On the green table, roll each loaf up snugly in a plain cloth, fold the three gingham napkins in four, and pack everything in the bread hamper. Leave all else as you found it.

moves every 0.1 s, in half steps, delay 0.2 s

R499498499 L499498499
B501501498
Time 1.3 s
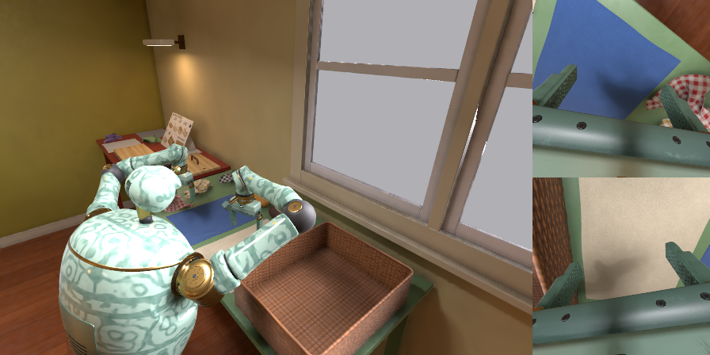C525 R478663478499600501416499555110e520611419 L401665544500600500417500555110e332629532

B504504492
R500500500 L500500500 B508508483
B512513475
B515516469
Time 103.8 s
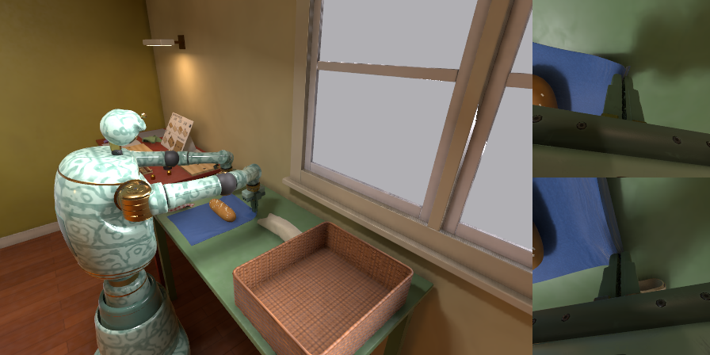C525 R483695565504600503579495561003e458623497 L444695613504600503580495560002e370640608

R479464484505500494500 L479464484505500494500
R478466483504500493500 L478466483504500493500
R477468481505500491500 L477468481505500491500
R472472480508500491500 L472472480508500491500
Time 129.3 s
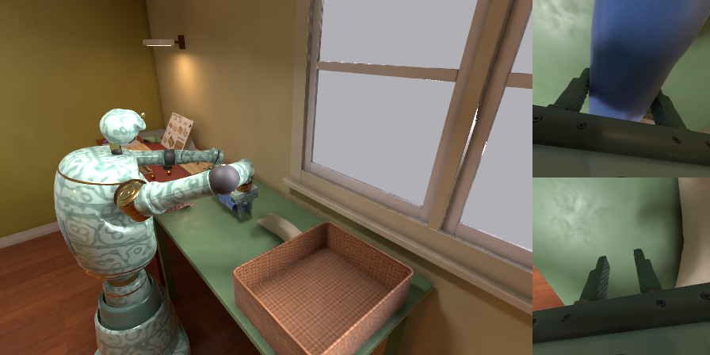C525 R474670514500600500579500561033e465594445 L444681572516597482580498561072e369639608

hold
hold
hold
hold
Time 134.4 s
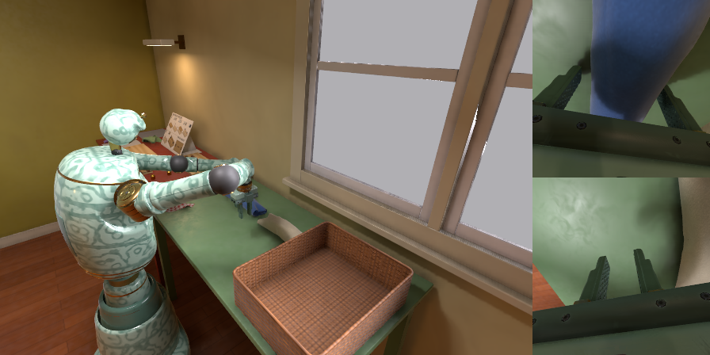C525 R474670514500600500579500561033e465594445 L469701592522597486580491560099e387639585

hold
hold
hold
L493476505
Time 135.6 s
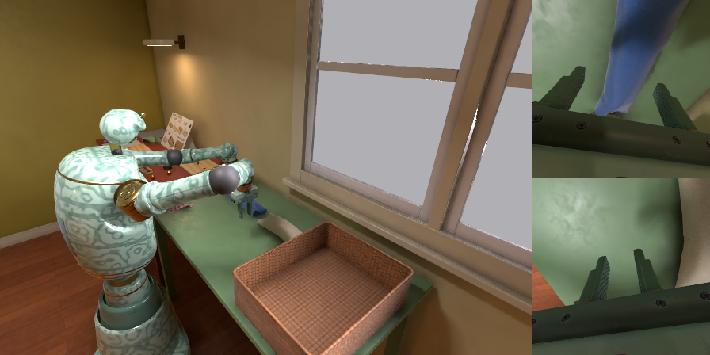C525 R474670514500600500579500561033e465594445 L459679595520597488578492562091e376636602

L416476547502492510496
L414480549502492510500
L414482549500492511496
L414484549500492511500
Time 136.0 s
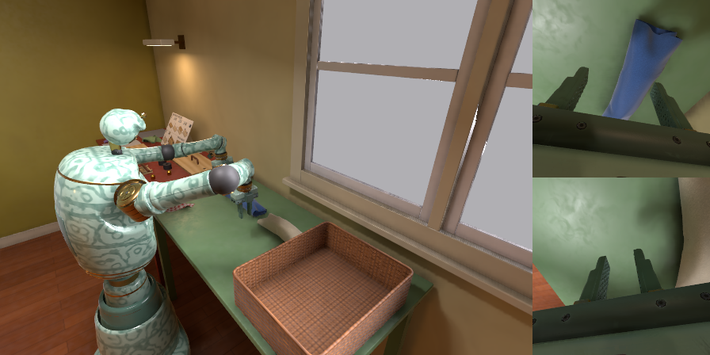C525 R474670514500600500579500561033e465594445 L442672604514599491574496567083e363634615

L413486548502490510497
L411488546502490510500
L410490542500490511497
L408490538499490510500
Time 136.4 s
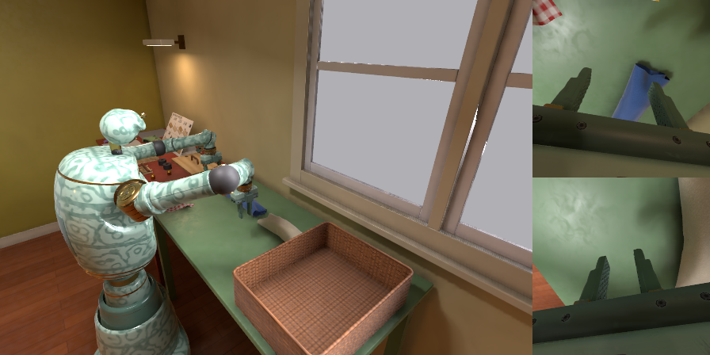C525 R474670514500600500579500561033e465594445 L423669615508599493570499572076e348630623

L408490538500488508497
L407492537502488510500
L407492534502488510500
L405494532500488508500
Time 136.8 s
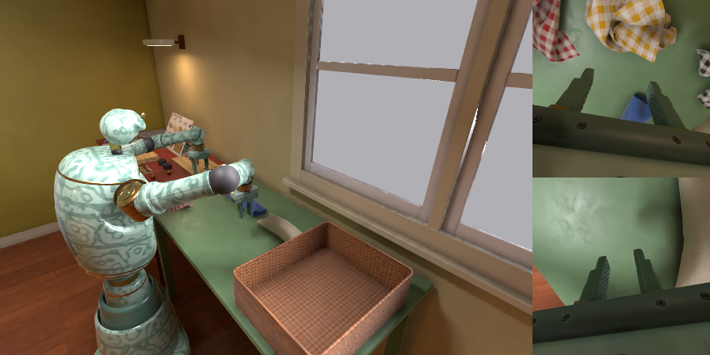C525 R474670514500600500579500561033e465594445 L404667623502600494564503577070e331627628

L408496532500490508496
L426498524500492508500
L450498516500494506500
L475498507
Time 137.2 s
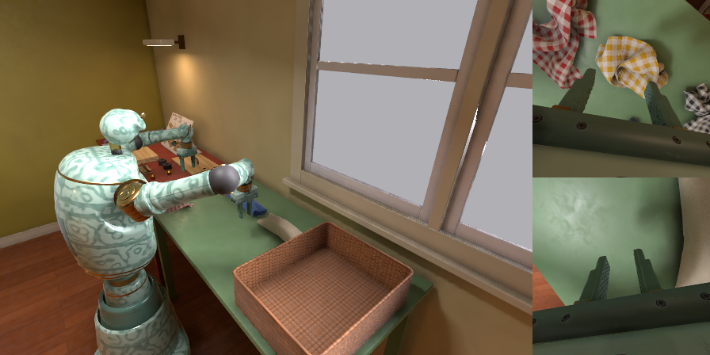C525 R474670514500600500579500561033e465594445 L384666631497600496557505582066e314624629

hold
L499500501
hold
L501500496500500500497
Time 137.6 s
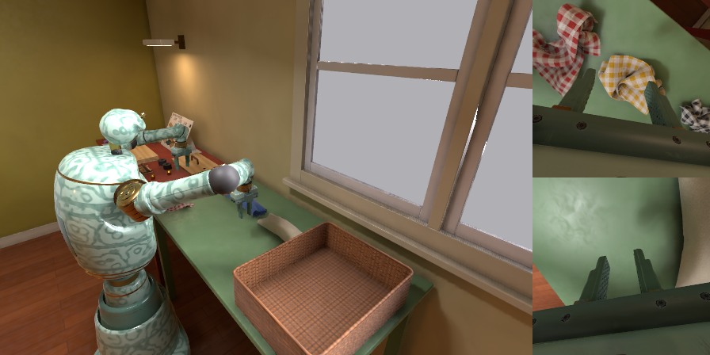C525 R474670514500600500580500561033e465594445 L377666633495600496555506584066e309623629

L510500480500504500500
L521502462501508499494
L532506445503512497500
L537512433503514497493
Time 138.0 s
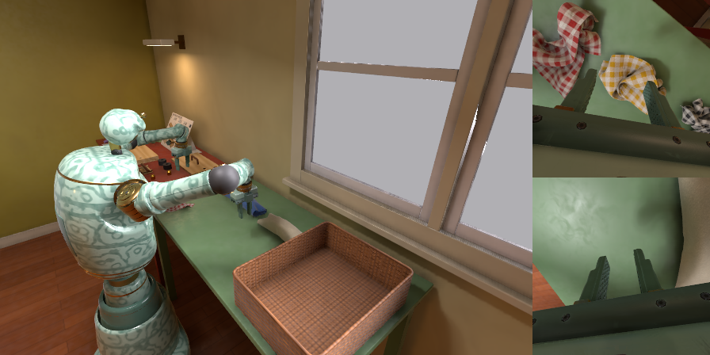C525 R474670514500600500579500561033e465594445 L378666631494600496555506583063e309623629

L538518429501516496500
L535524429501518496493
L534530431501518496500
L531538434501518496493
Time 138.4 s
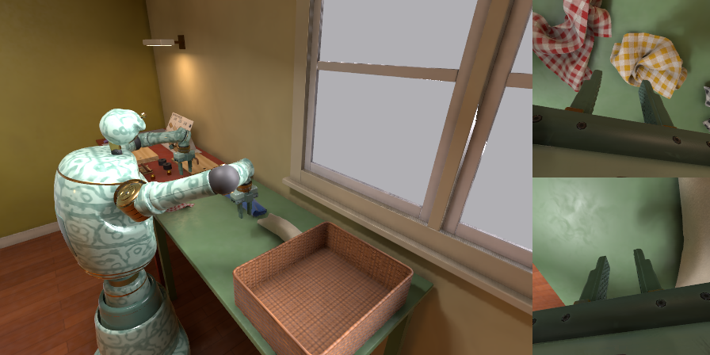C525 R474670514500600500579500561033e465594445 L386669618496600498564504577050e316625629

L527546438501518496500
L523552442500516497494
L516560450500512500500
L512566460500510500500
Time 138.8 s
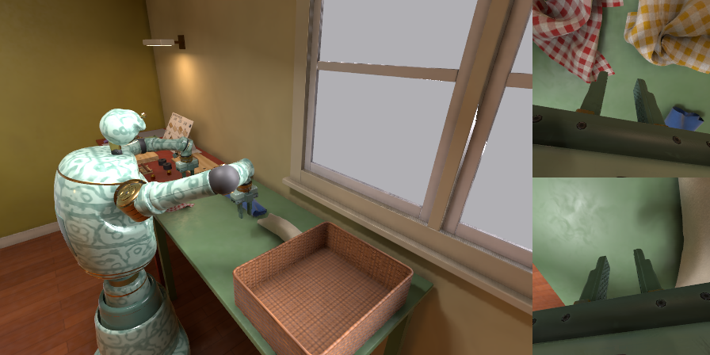C525 R474670514500600500579500561033e465594445 L392677604499600500574501568036e325630629

L506556473500508497500
L502540483
L500518492500502500500
hold
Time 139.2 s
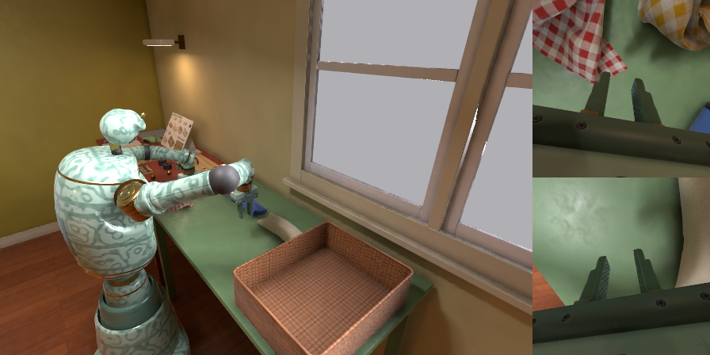C525 R474670514500600500579500561033e465594445 L395690595499600500579500561030e330639626

hold
hold
L497510500
L497522500
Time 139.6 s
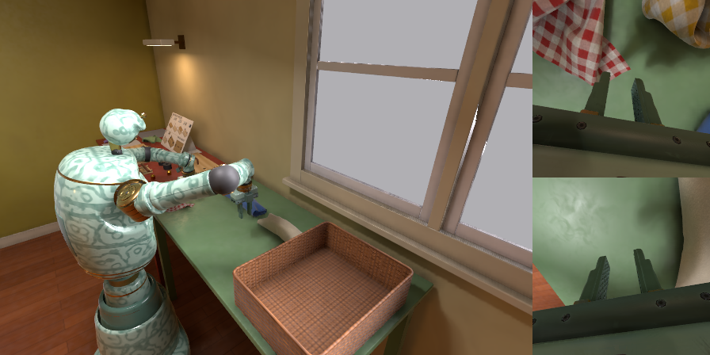C525 R474670514500600500579500561033e465594445 L395693594499600500579500561030e331640626

L494534500e488528495
L494538500
L493532499501500499500
L496520499
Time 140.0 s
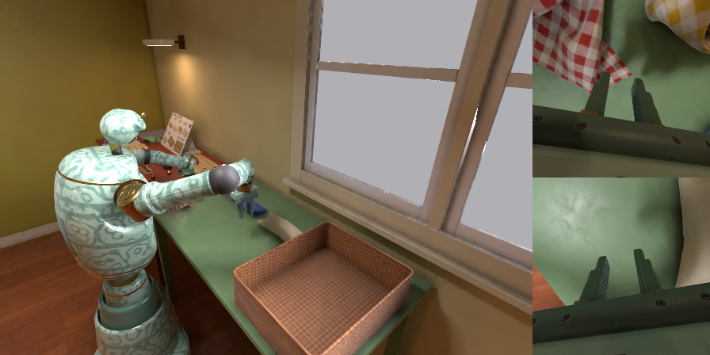C525 R474670514500600500579500561033e465594445 L395698594499600500579501561030e329643625

L497510497
hold
L500500500
hold
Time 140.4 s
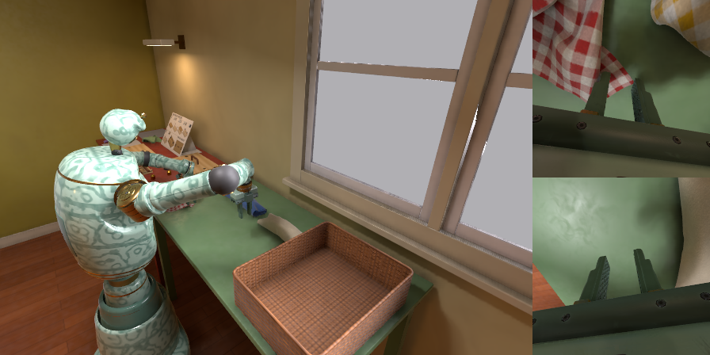C525 R474670514500600500579500561033e465594445 L394702594500600500579500561030e328647624

hold
L499504499
L499510499
L499510499
L500508500
L500506500500500500497
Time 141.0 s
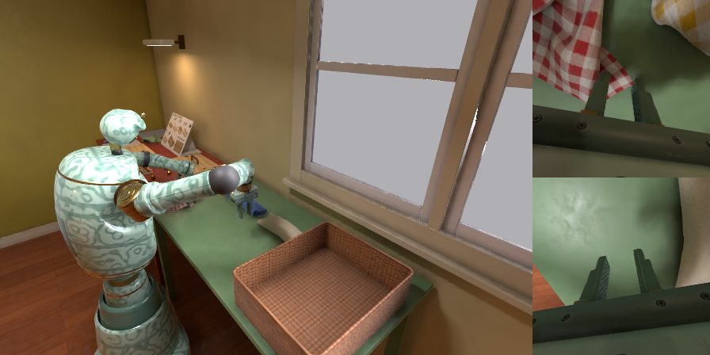C525 R474670514500600500579500561033e465594445 L394704594500600500579500561030e328647624

hold
hold
L500504500
hold
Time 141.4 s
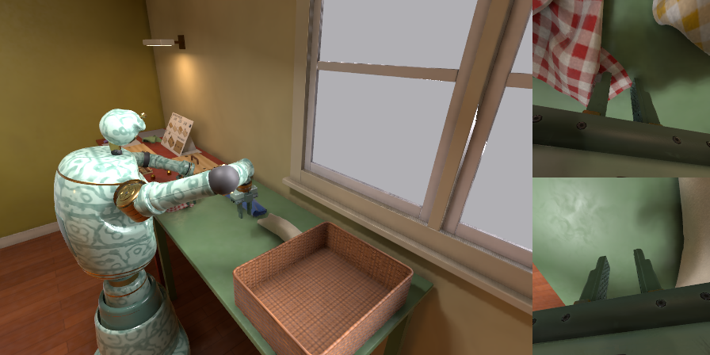C525 R474670513500600500579500561033e465594445 L394704594500600500579500561027e328648624

hold
L499504501500500500495
hold
hold
hold
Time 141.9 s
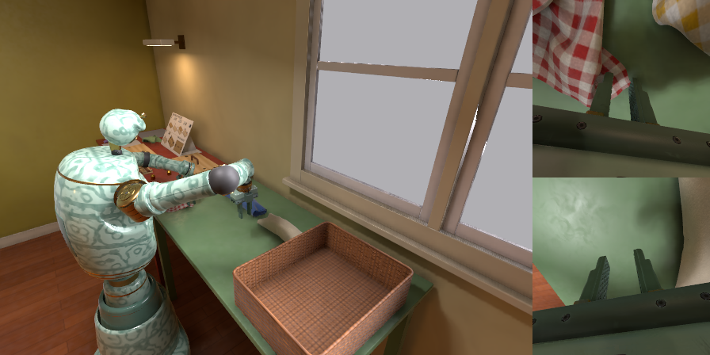C525 R474670514500600500579500561033e465594445 L394704594500600500579500561022e328648624

L500504500500500500495
hold
hold
hold
L499504499500500500495
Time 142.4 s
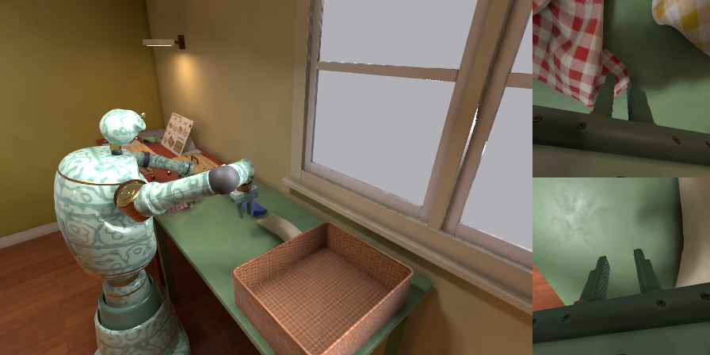C525 R474670514500600500579500561033e465594445 L394704594500600500579500561018e328648624

hold
hold
hold
L499504499500500500497
L499504499500500500497
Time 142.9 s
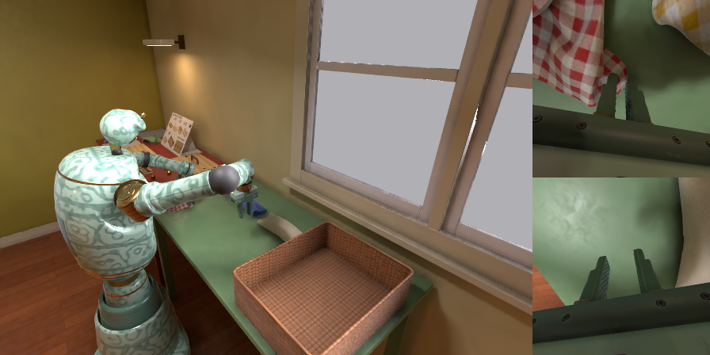C525 R474670514500600500579500561033e465594445 L394704594500600500580500561013e328648624

hold
hold
L499504501500500500497
hold
L499504501500500500504
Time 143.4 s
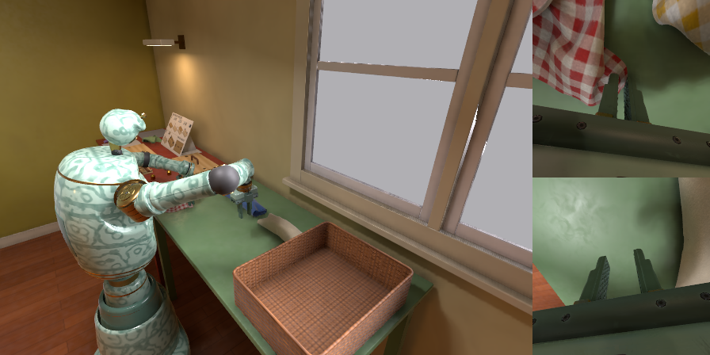C525 R474670514500600500579500561033e465594445 L394704594500600500580500561004e328648624

hold
L499504499500500500495
hold
hold
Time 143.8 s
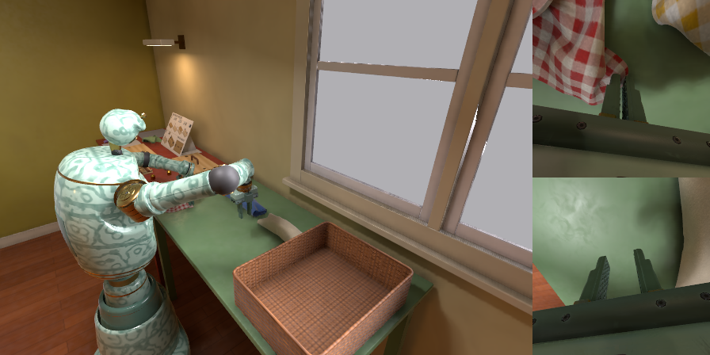C525 R474670513500600500579500561033e465594445 L394704594501600500580500561004e328648624

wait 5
L500496500
L501492501500500503510
L503486503500500503509
L504480504500500500518
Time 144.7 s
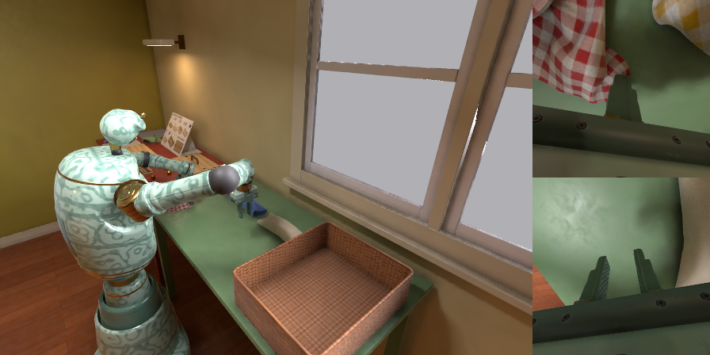C525 R474670514500600500579500561033e465594445 L394704594501600500580500561000e328648624

L507478507
L509480508500500500507
L509484505
L507490504
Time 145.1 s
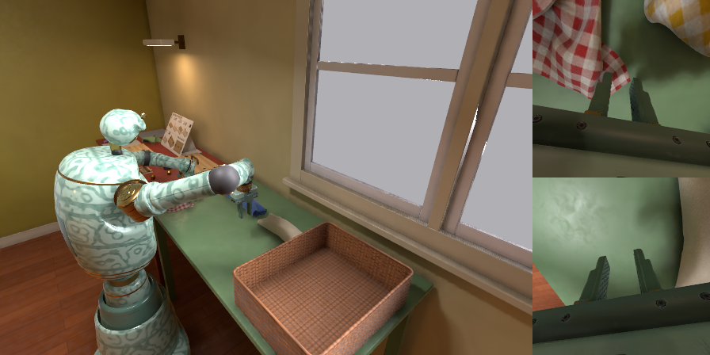C525 R474670514500600500579500561033e465594445 L395700595500600500580500561025e329645625

L503496503
hold
hold
L500498500500456500500
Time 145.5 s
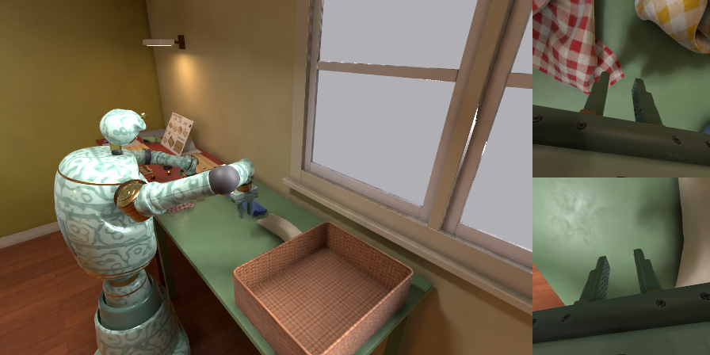C525 R474670514500600500579500561033e465594445 L397698596500600500580500560031e330644625

L499498499501412499500
L499500499501398499500
L499500499500396500500
L500498500500394500500
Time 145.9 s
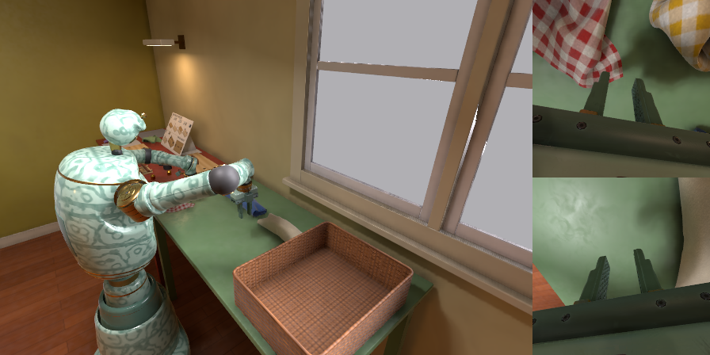C525 R474670514500600500579500561033e465594445 L397698596500600500557500582031e331643625

L500498500501396499500
L500500500501396499500
L499500499501404499500
L491504495500438500500e494502500
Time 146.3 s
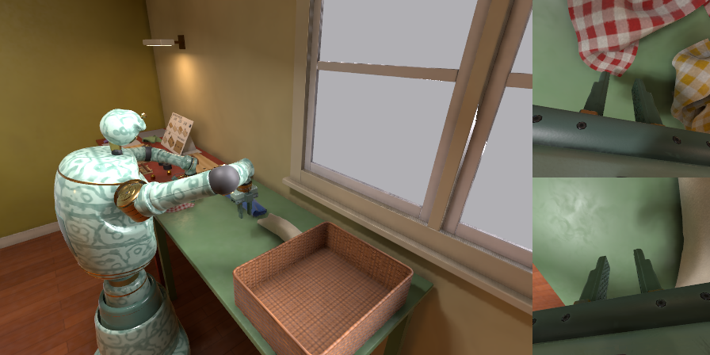C525 R474670514500600500579500561033e465594445 L397698596500600500482500598031e331639626

L484506488
L482508484
L484508485
L490506491
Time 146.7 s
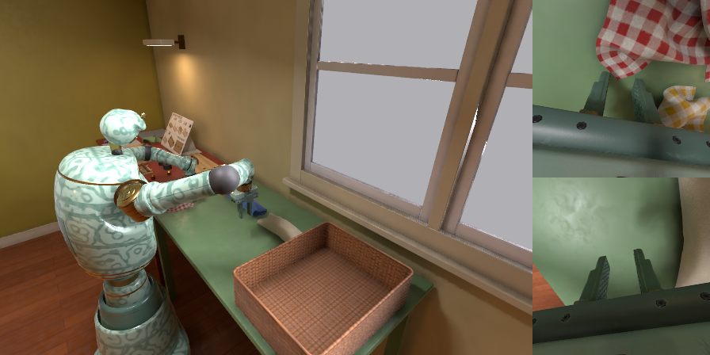C525 R474670514500600500579500561033e465594445 L396699595500600500439500580031e330639626

L496502496499500499500
hold
hold
L499502499
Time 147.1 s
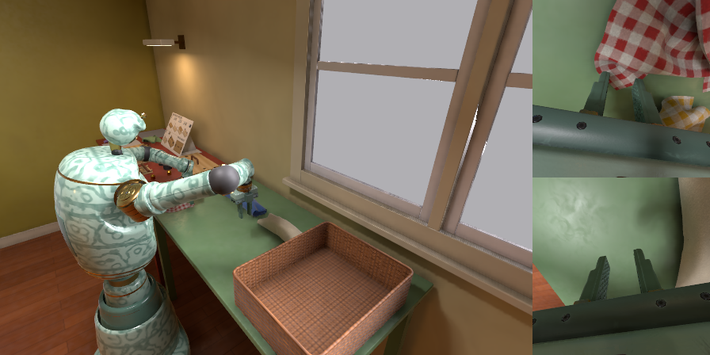C525 R474670514500600500579500561033e465594445 L393700593500600500440500580031e329639626

L499512499
L500522500
L500520500
L501510499
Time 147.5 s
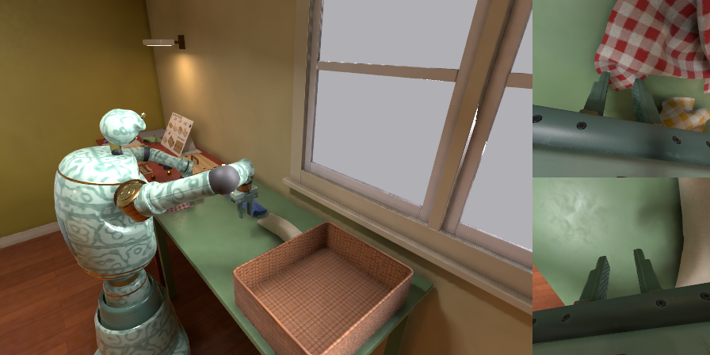C525 R474670514500600500579500561033e465594445 L393701593500600499440501580031e329640626

L500504497
L499504499500500500497
L499506499
hold
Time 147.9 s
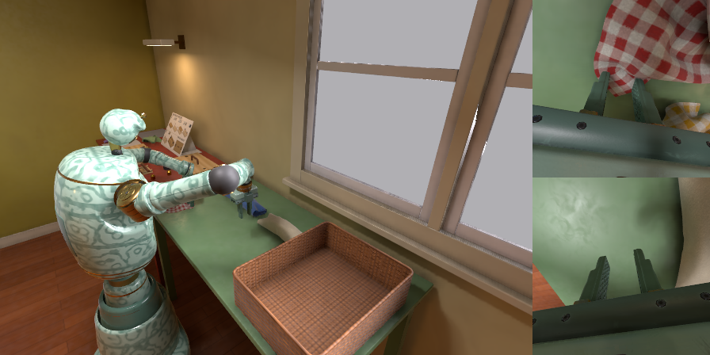C525 R474670514500600500579500561033e465594445 L394704593500600499440501580031e329642626

R500500500
L497504500
hold
L497504500501500501503
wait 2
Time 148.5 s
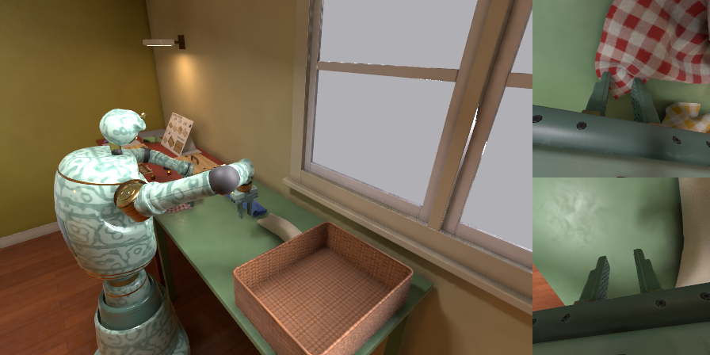C525 R474670513500600500579500561033e465594445 L394704592500600499440501580028e329642626

L499504499500500500497
hold
hold
hold
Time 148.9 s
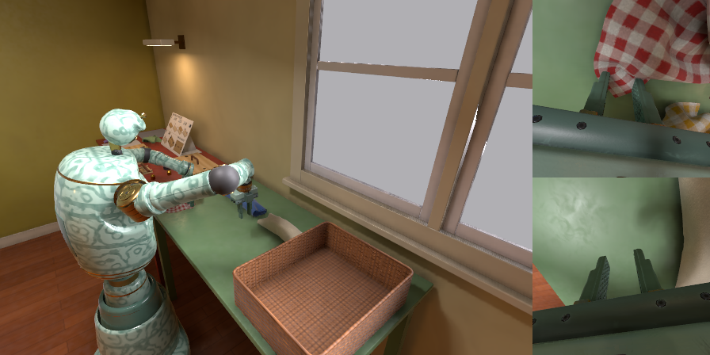C525 R474670514500600500579500561033e465594445 L394704592500600500440501580028e329642626

L497504500499500501497
hold
L497506500501500501495
hold
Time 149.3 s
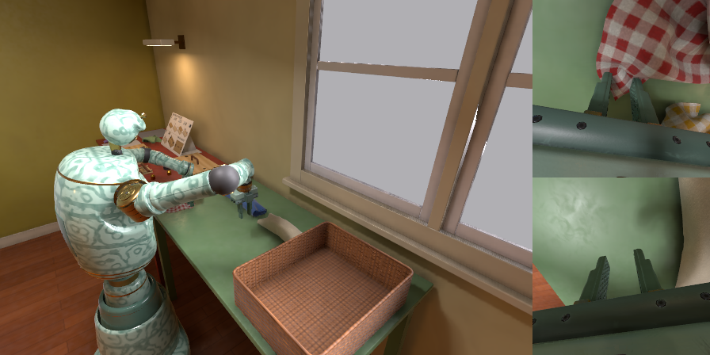C525 R474670513500600500579500561033e465594445 L394704592500600499440501580025e329642626

L499506499500500500495
L497504500
L497504500501500501496
hold
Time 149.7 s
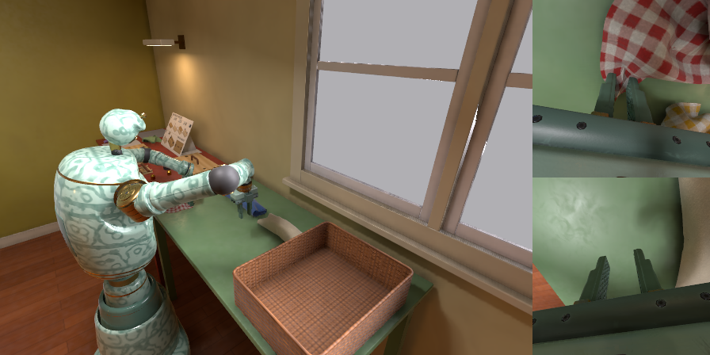C525 R474670513500600500579500561033e465594445 L394704592501600499440501580016e329642626

L499506499500500500497
hold
L499504501499500501497
hold
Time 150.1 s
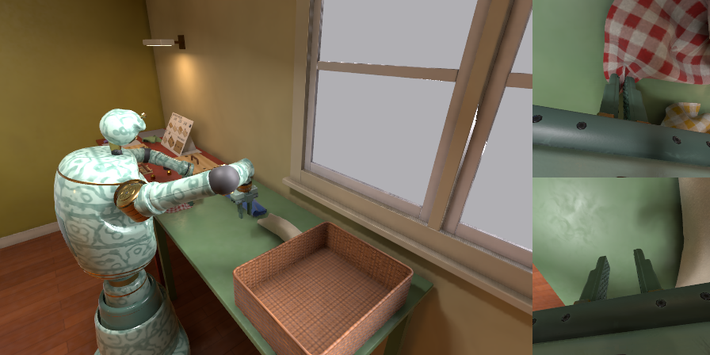C525 R474670513500600500579500561033e465594445 L394704592501600500440501580008e329642626

hold
L497506500
hold
L497504500
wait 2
L497506500
hold
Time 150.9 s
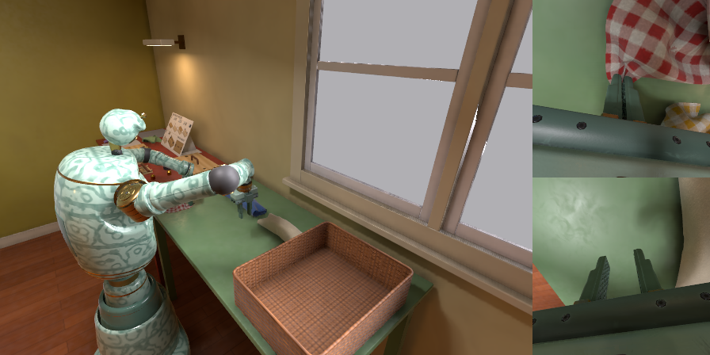C525 R474670513500600500579500561033e465594445 L394704592500600499440501580002e329642626

hold
L497504500
hold
hold
L497506500
hold
hold
hold
L497504500
hold
hold
L497506500
hold
hold
hold
L497504500
hold
hold
L497506500
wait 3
L497504500
hold
hold
L497506500
hold
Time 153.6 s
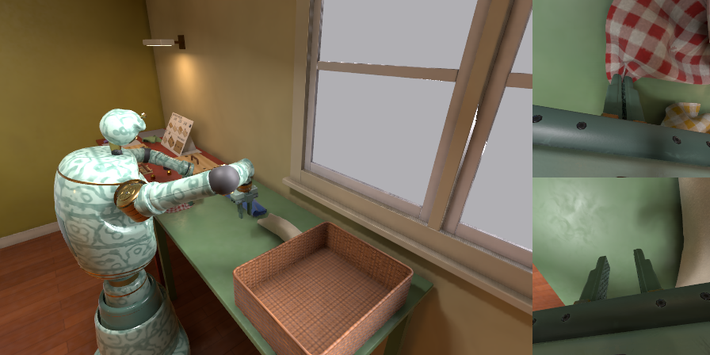C525 R474670513500600500579500561033e465594445 L394704592500600499440501580002e329642626

hold
hold
L497504500
hold
hold
L497506500
hold
hold
hold
hold
L497504500
hold
hold
L497506500
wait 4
L497504500
hold
hold
L500484500503506497500
L503468500505512494500
L507450498508516491500
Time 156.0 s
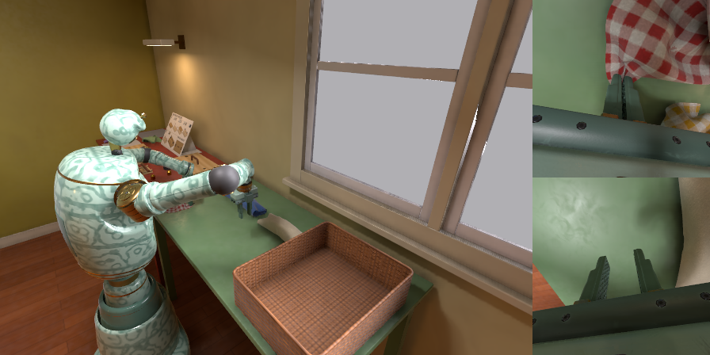C525 R474670513500600500579500561033e465594445 L394704592500600499440501580002e329642626

L508438497509520490500
L510434495507526487500
L510434493504530484500
L512436490504530484500
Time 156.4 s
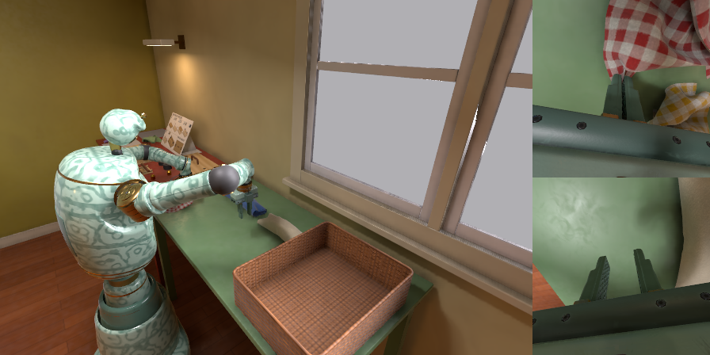C525 R474670514500600500579500561033e465594445 L395694592507600504450500586002e329637627

L514436488504530484500
L516436485504532484500
L518436484504532484500
L516436482504532484500
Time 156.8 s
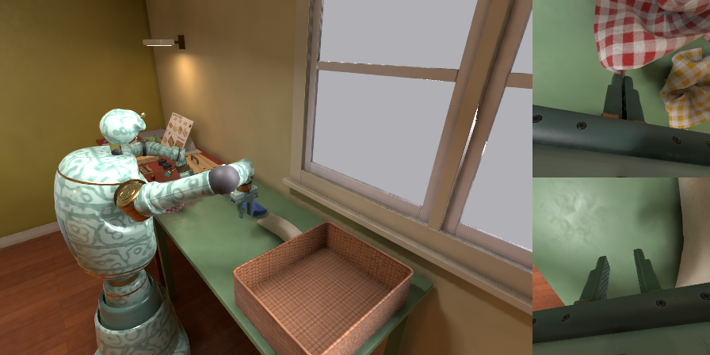C525 R474670514500600500579500561033e465594445 L397680590520598504470502596002e326632628

L516436482504532484500
L518436481502530483500
L519438482499530483500
L518438481496530483500
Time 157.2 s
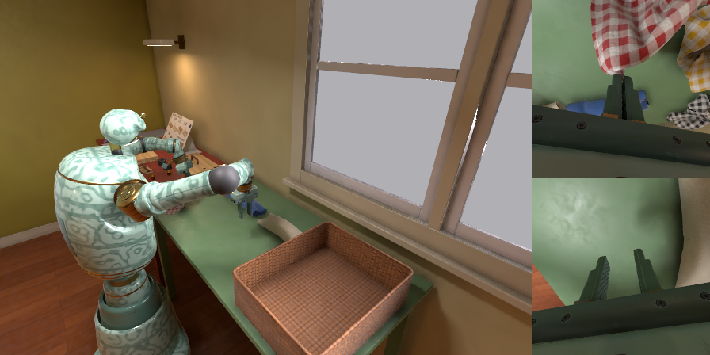C525 R474670514500600500579500561033e465594445 L401666587532595501495501600002e326627629

L519436479495530482500
L520438478494530483500e506504500
L522438476494532483500e508502500
L522438476494532483500e511500500
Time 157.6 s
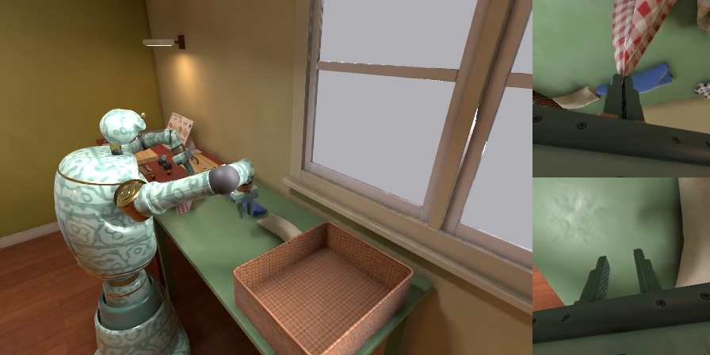C525 R474670514500600500579500561033e465594445 L405652582543590491517501598002e326624629

L522438476494530483500
L522440474492530482500
L522438474492530482500
L520438475494530483500
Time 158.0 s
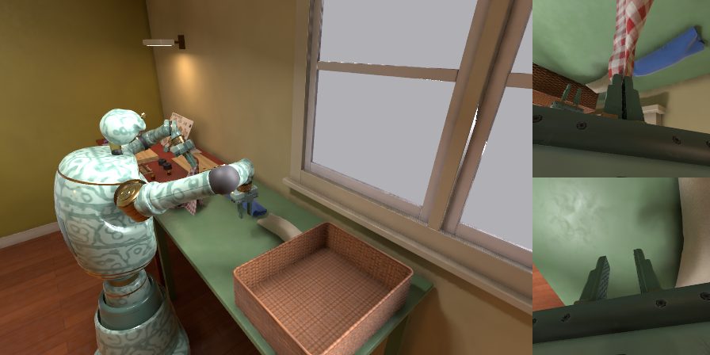C525 R474670514500600500579500561033e465594445 L410639578550583476540502592002e329624629

L520438472494530483500
L521438471489530485500
L521438471488528486500
L520438472488526486500
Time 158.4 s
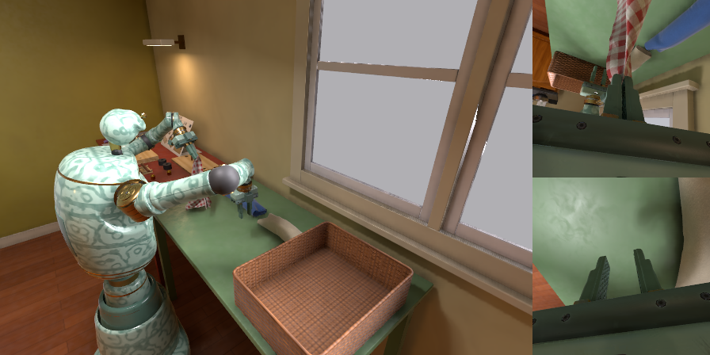C525 R474670514500600500579500561033e465594445 L414625572553575460560500580002e335624628

L520440472487524488500
L516454477490520491500
L509468484493514493500
L505484491496506496500
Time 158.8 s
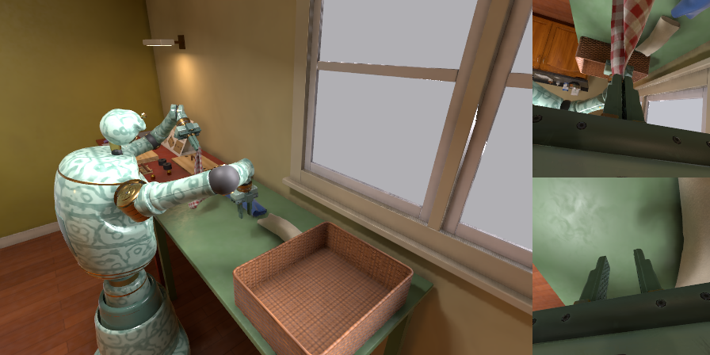C525 R474670514500600500579500561033e465594445 L419612566550565443575501566002e343622626

hold
hold
hold
hold
